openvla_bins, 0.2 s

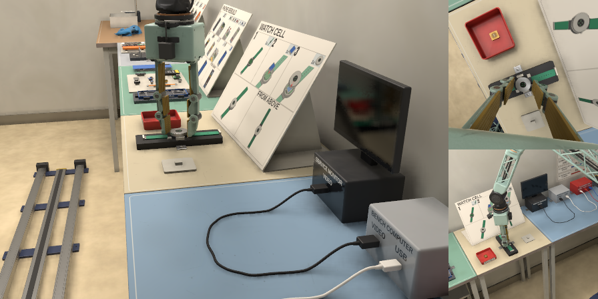R -112 -63 1170, 0 93 36, 96 10 -27, 54. Base. Camera 414, 0 -93 -36

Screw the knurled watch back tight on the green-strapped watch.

128 112 122 141 131 121 137 128 128 128
